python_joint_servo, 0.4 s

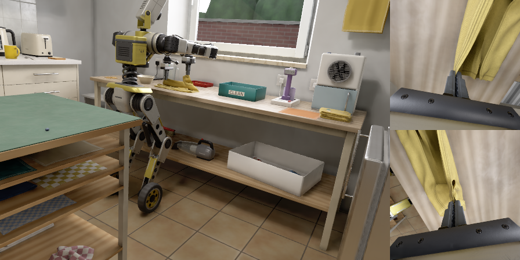R joints 84 26 -80 95 83 -96 -18, 457 -79 911, 4 0 -100, 100 -7 4, 4. L joints 80 33 -87 90 82 -87 -33, 480 141 843, 0 0 -100, -100 -1 0, 3. Torso joints 357. Base. Camera -1413 -1326 1121, 82 50 -28, 54 -84 8
right.servo_j([1.461, 0.461, -1.401, 1.661, 1.451, -1.683, -0.317])
right.gripper.move(0.004)
left.servo_j([1.402, 0.584, -1.527, 1.571, 1.432, -1.525, -0.573])
left.gripper.move(0.003)
torso.move(0.357)
base.move(0.000, 0.000, 0.000)

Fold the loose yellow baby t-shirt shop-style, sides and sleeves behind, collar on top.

right.servo_j([1.484, 0.386, -1.401, 1.428, 1.437, -1.672, -0.614])
right.gripper.move(0.006)
left.servo_j([1.408, 0.541, -1.518, 1.462, 1.436, -1.528, -0.639])
left.gripper.move(0.004)
